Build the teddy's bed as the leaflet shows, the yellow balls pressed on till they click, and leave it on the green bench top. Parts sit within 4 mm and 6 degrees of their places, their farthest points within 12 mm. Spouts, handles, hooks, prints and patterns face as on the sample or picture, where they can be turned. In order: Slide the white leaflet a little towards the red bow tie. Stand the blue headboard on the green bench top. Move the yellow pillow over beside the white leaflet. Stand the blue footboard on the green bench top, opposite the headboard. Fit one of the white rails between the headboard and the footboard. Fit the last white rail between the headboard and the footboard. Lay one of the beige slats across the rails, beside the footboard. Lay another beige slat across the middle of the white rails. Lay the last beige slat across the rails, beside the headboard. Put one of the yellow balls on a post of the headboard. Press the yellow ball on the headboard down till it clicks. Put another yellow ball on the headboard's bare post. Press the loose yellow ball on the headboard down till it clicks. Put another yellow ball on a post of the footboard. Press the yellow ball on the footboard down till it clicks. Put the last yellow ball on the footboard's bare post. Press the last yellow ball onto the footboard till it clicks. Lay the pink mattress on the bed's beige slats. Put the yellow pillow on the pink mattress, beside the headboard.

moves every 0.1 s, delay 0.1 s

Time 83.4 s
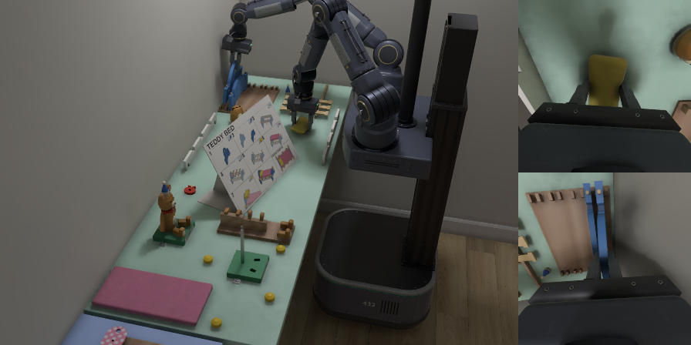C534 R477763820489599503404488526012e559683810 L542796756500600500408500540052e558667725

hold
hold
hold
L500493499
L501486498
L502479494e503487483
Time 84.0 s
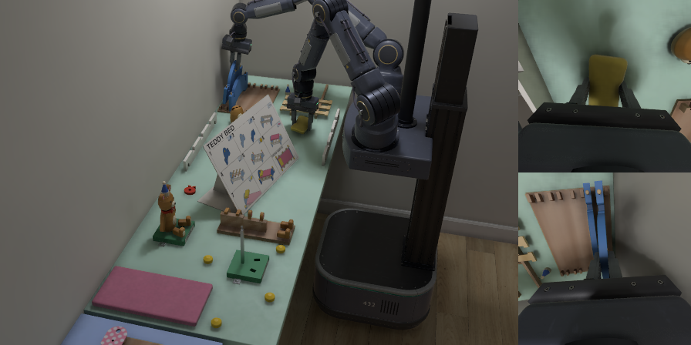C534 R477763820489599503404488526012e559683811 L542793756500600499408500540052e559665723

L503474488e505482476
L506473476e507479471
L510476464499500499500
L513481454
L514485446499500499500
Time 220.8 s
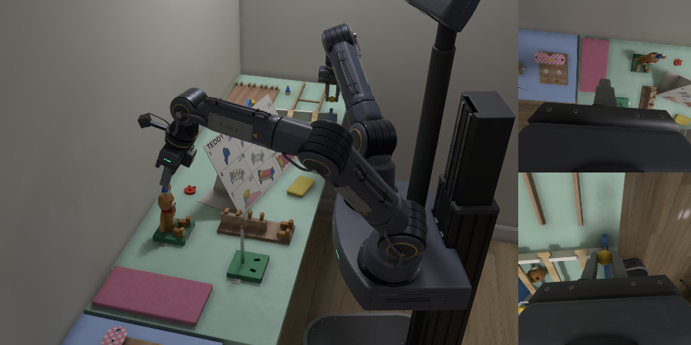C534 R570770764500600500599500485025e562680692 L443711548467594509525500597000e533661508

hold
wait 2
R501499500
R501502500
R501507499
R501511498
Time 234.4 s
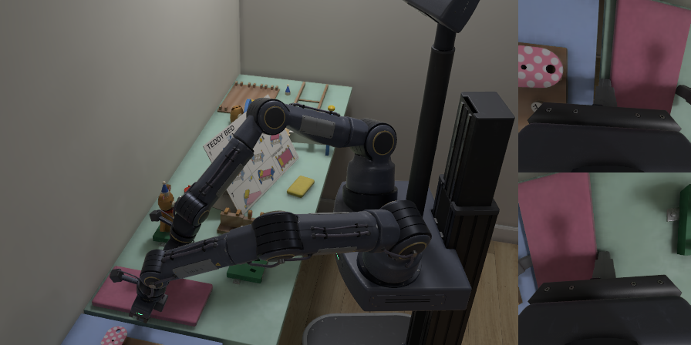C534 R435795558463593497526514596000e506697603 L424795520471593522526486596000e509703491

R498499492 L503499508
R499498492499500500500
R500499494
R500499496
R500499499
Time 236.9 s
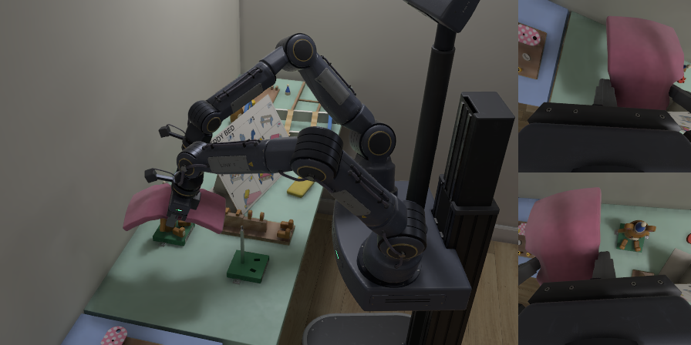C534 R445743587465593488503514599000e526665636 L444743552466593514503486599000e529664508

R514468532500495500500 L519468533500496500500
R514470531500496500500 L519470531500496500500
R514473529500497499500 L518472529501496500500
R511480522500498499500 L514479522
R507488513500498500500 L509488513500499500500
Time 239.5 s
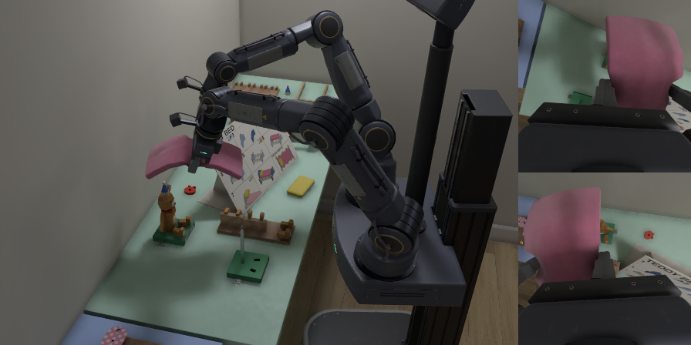C534 R455725617466593487500514599000e546657658 L456725583465593513500486599000e535656525

B499490486
B499490485
B500491487
B500492488
B500493490
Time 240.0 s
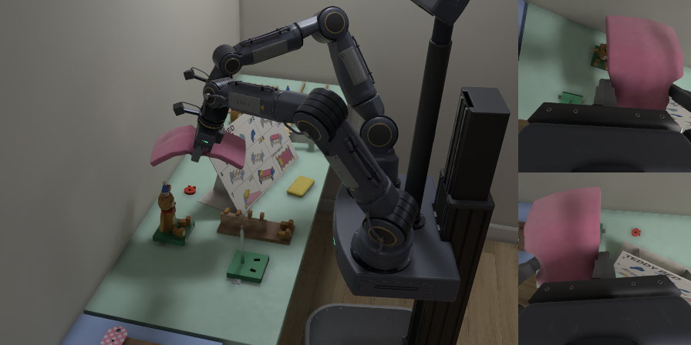C534 R458725630465593488505514599000e551657666 L457725596466593515505486599000e532656534

B500495492
B500496494
hold
B500499499
B500499498
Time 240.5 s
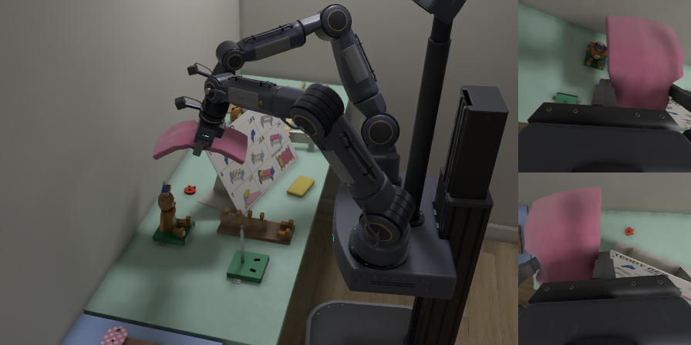C534 R460725637465593489507514599000e553657670 L457725603466593516508486599000e531656538

B500497496
B500496494
B500494491
B500493489
B500491488
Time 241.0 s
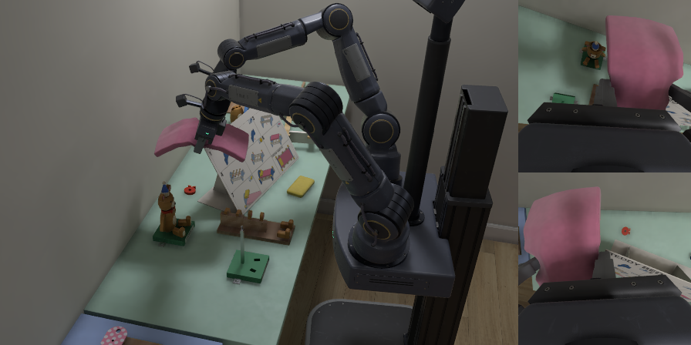C534 R461725642464593490510514599000e556657674 L458725608467593517510486598000e530656543

B500491487
B500490486
B500490485
B500490485
B500490486
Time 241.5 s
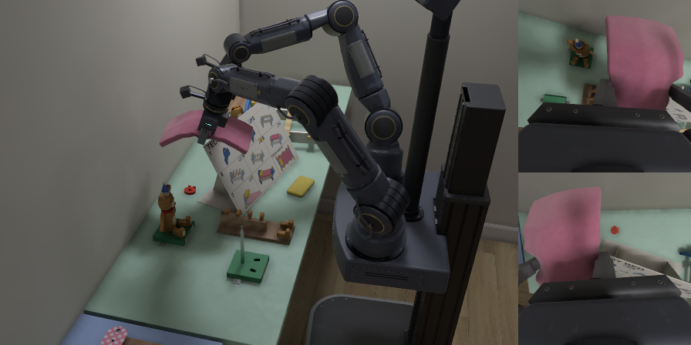C534 R465725654464593492515514598000e561657681 L460725620468593518516486598000e529656552

B500491487
B500491488
B500493489
B500494491
B500496493
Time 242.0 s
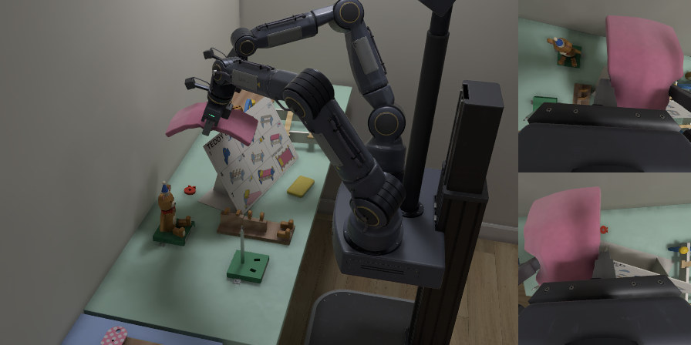C534 R469725665464593494519514597000e566657687 L462725631469593520520486597000e528656559

B500497496
hold
B500499499
B500498497
B500496494
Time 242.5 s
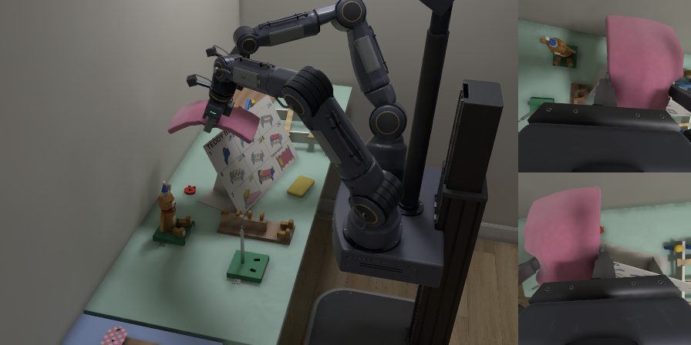C534 R470725668464593494521514597000e567657688 L463725634469593520521486597000e528656561

B499494492
B499493490
B500492488
B500491487
B500490486
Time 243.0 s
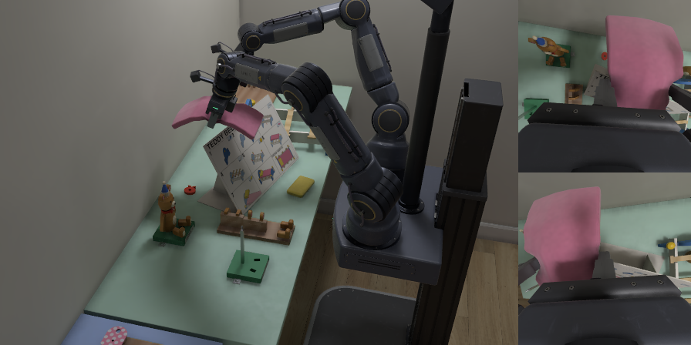C534 R474725676463593496524514596000e572657693 L465725642470593521525486596000e527656568

B500490485
B500490485
R501499499 B500490486
B500490487
B500491487
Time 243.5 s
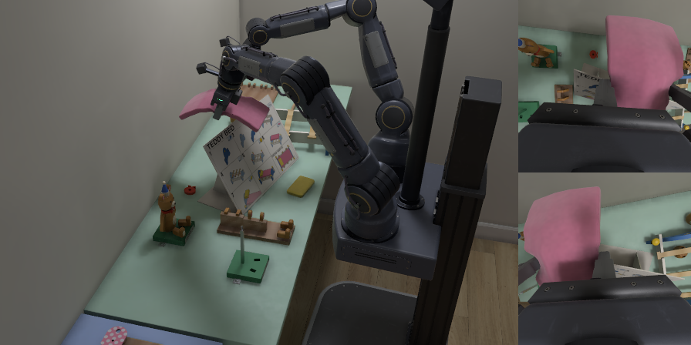C534 R479725687463593497529514595000e577657699 L469725654471593523529486595000e527656575

B500493489
B500494491
B500495493
B500497495
hold
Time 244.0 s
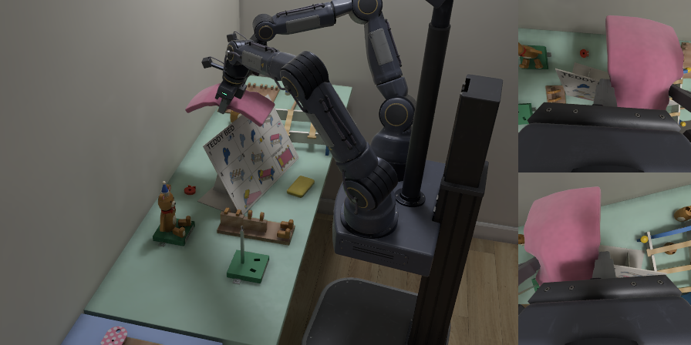C534 R483725695463593499532514594000e582657703 L472725663472593524533486593000e527656582

B500499499
B500498497
B500496495
B500494492
B500493490
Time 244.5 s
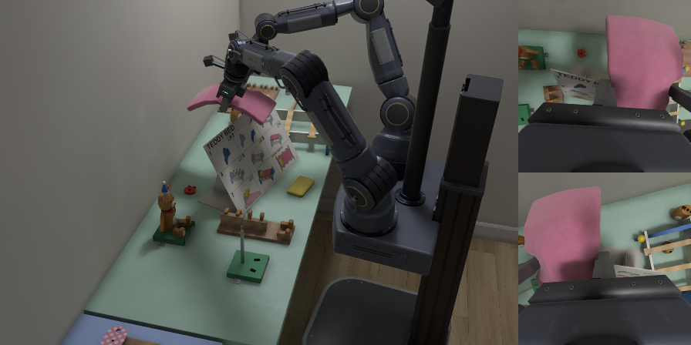C534 R485725697463593499534514593000e583657705 L473725665472593524534486593000e527656584

B500492489
B500491487
B499491486
B499490486
B500490486
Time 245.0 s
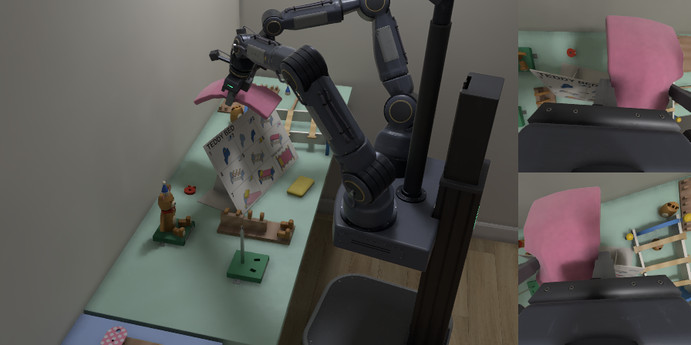C534 R491725708463593501538514591000e591657711 L478725676473593525539486591000e528656593

B500490485
B500490486
B500491488
B500493489
B500494490
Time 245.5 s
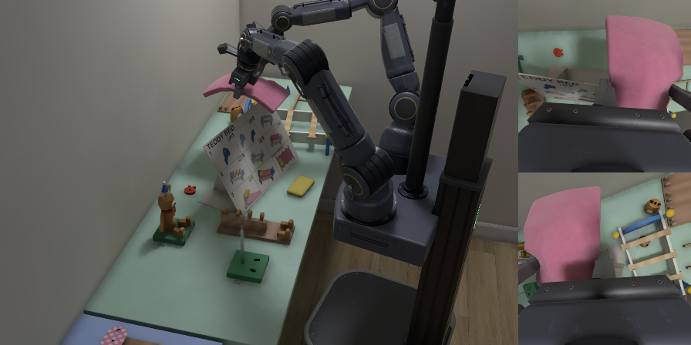C534 R498725718463593503542514589000e597657715 L483725687474593527543486589000e529656600

B500495493
B500496495
hold
B500499498
B500498497
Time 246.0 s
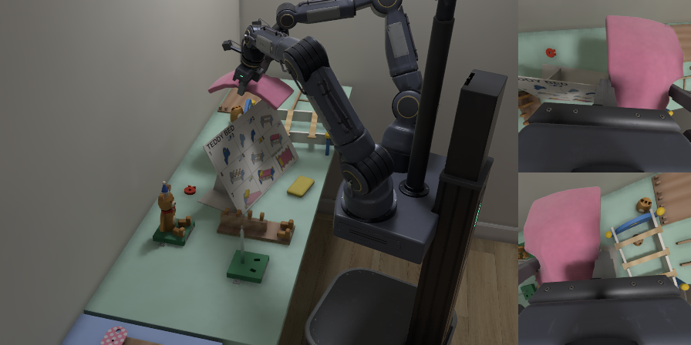C534 R501725723463593504545514588000e600657717 L486725692475593527545486588000e530656604

B500498497
hold
hold
hold
hold
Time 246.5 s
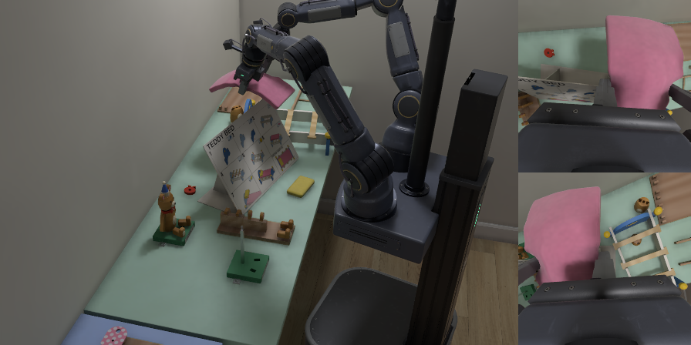C534 R502725724463593504545514588000e601657718 L486725693475593527546486588000e530656605

hold
R504499504500499500500 L505499503500499500500
R508499509500498500500 L511499508500498500500
R515499518500496500500 L519499516500496500500
R520499525500494500500 L526499523500494500500
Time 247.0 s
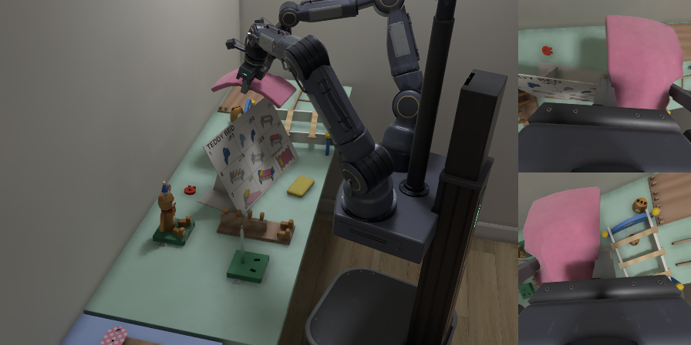C534 R505725728463593503542514590000e604657719 L491725697474593527543486589000e531656608

R523499531500493500500 L531499527500492500500
R523500531500492500500 L533500528500492500500
R523501530500492500500 L531501528501493500500
R523502529500492500500 L531502527501493500500
R522504529500493500500 L531504527500493500500
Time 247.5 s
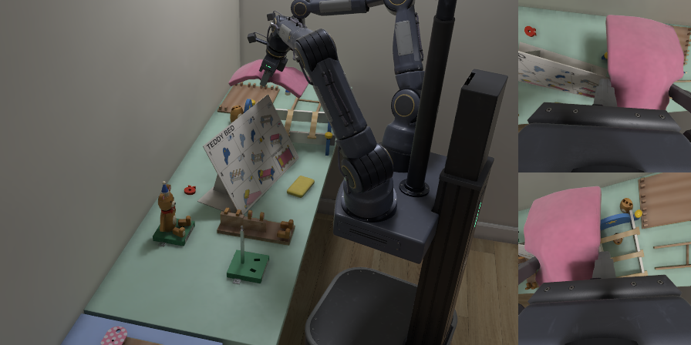C534 R518726745463593497529514595000e613658723 L507725712471593523530486594000e539658623

R521506528500493500500 L531506526500493500500
R521511527500493500500 L529511525500493500500
R520516524500494500500 L527516523501493500500
R517522520501495500500 L523523520501495500500
R513528515501496500500 L518528515500496500500
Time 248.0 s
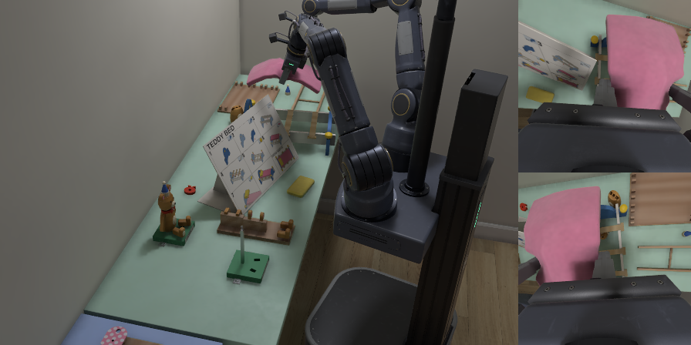C534 R528734760464593493517514597000e617661728 L522733726468593519518486597000e547663638

R508534508500497500500 L511534508
R504536503 L505536503501499500500
R501537500e495513514 L502537499e495511509
R500536499e494514514 L501536499
R500537498e493514514 L500537499
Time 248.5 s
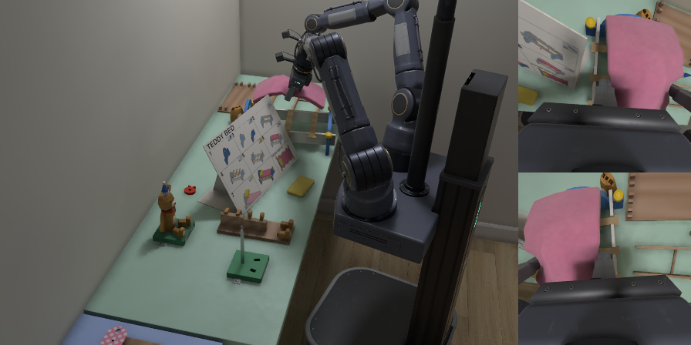C534 R530752762464593492514514598000e616665733 L526751728468593518515486598000e548668644

R501535498 L500535499
R501527498 L500527498
R500515499 L501516499
R501507498 L501507499
hold
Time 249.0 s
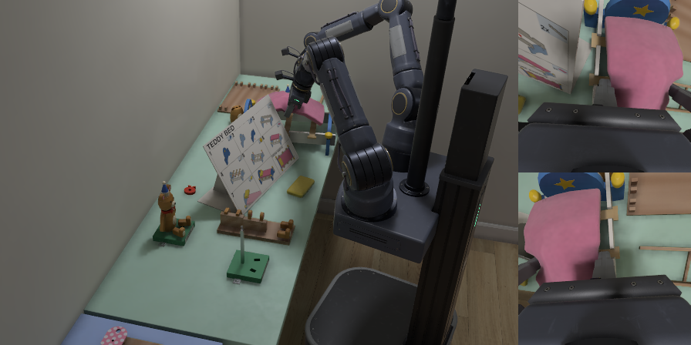C534 R530766762464593492515514598000e613671739 L526766728468593518515486598000e547673648

hold
R500498499
hold
hold
hold
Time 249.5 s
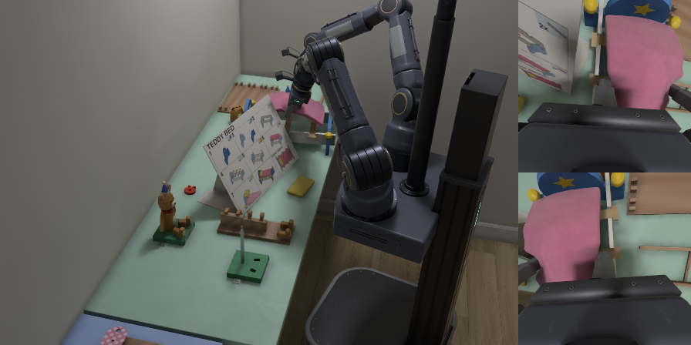C534 R530766762464593492515514598000e613671739 L526766728468593518515486598000e547674649

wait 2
R499503498 L500504498
R499508498 L500509498
R500513498 L500513498
R501514498 L500513499
R501512498 L501512499
R500510499 L501510499
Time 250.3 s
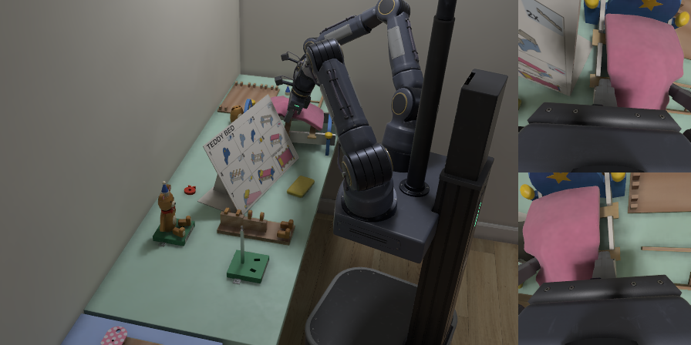C534 R530772762464593492515514598000e612674740 L525771728468593518515486598000e547675650

R500509499 L501509499
R501508499 L500508499
R501508498 L500508499
R500506498 L500507498
R500503499
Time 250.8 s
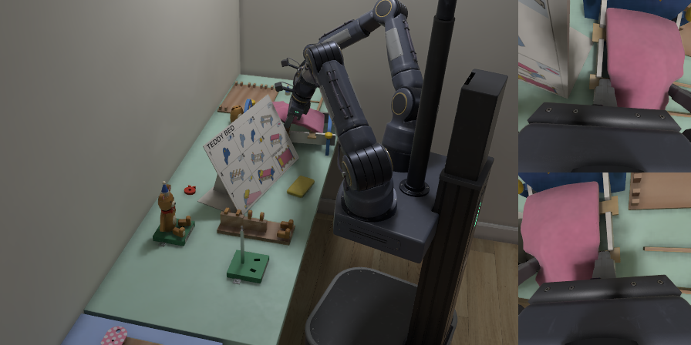C534 R530778762464593492515514598000e610677742 L525777728468593518515486598000e547678653

L501500499
hold
hold
R500499500 L500499497
R501499502 L499499495
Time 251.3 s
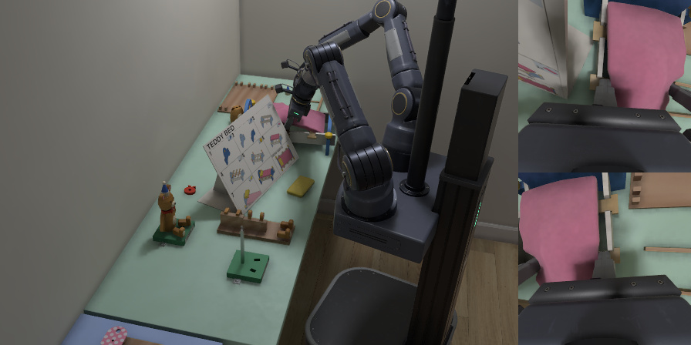C534 R530778762464593492515514598000e610677743 L526778728468593518515486598000e547678653

R501499504 L499499494
R501499505 L500499493
R501499504 L500499493
R501499504 L500499493
R501498504 L500499494
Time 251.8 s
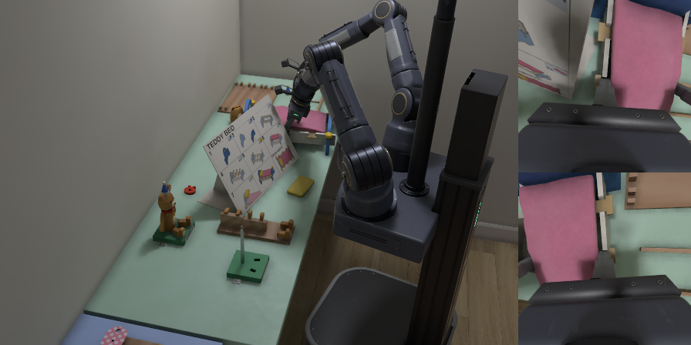C534 R531778765464593492515514598000e610678743 L525778725468593518515486598000e547677651

R501498503 L499499495
R501499502 L500499496
hold
R500499499
hold
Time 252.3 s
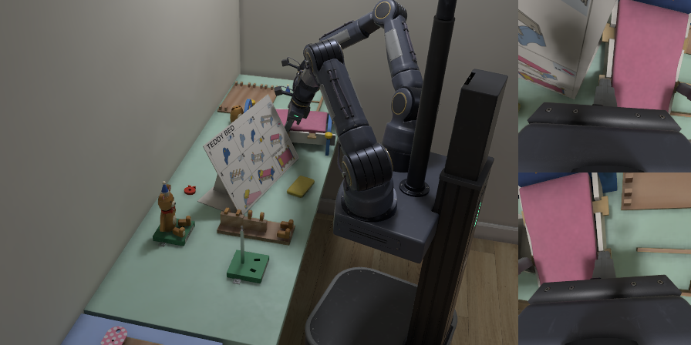C534 R531778766464593492515514598000e610678744 L525778724468593518515486598000e547675650

hold
R500499497 L499500501
R499499494 L499500503
R498499493 L499499503
R498499494 L500499503
L501499502
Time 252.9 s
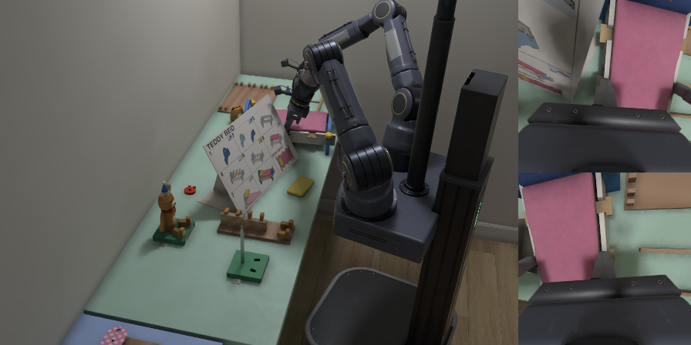C534 R530778765464593492515514598000e610678743 L524778725468593518515486598000e547677651

R500499496 L502499502
R501499497 L503499502
L503498501
R501499498 L502499499
R501499500 L501499497
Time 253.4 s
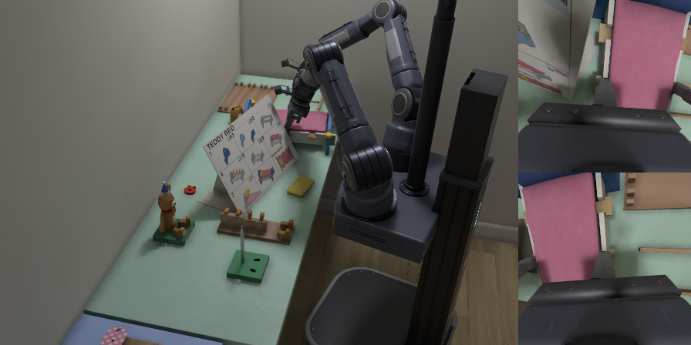C534 R530778765464593493515514598000e610678743 L525778725468593518515487598000e547677652

R501499502 L501499495
R501499504 L500499494
R501499503
hold
L500499498
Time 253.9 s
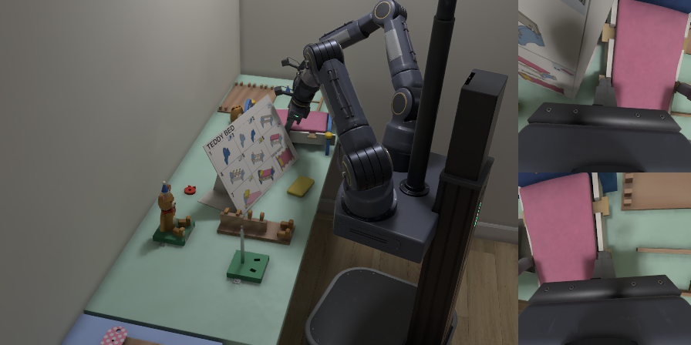C534 R531778767464593492515514598000e610678744 L525778724468593518515486598000e547676650

hold
L500498499
L500493499
L500486499
L501477499
L501470499
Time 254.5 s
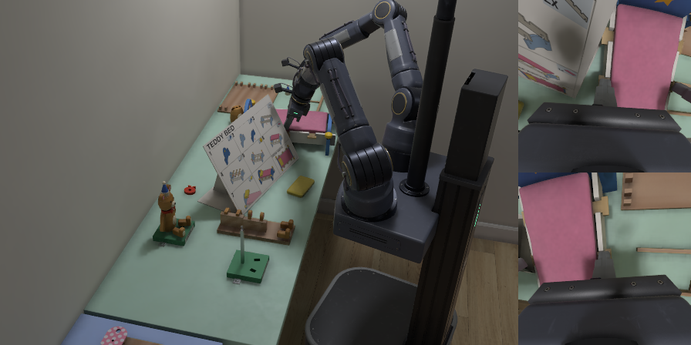C534 R531778767464593492515514598000e610678744 L525773724468593518515486598000e547673648

L500465498
L499465498e496490487
L499462498
R500498499 L498461497
R500493499 L497457496499500500500
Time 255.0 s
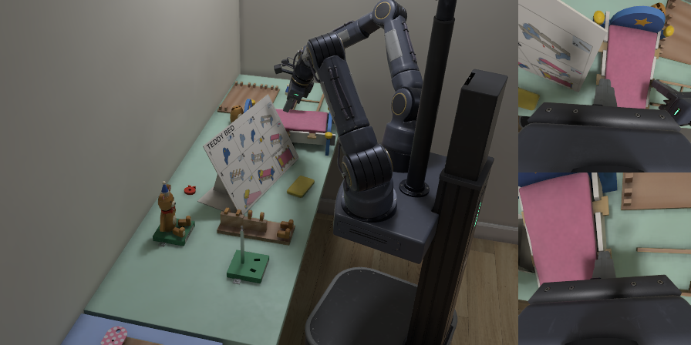C534 R531778767464593492515514598000e610679744 L524753723468593518515486598000e547666640

R501487497 L495457495
R501483492500500499500 L492459493
R502481485501501498540 L488462490499500500500
R504483471501502497540 L483476486498500501500
R506487456501502496540 L478489483498500501500
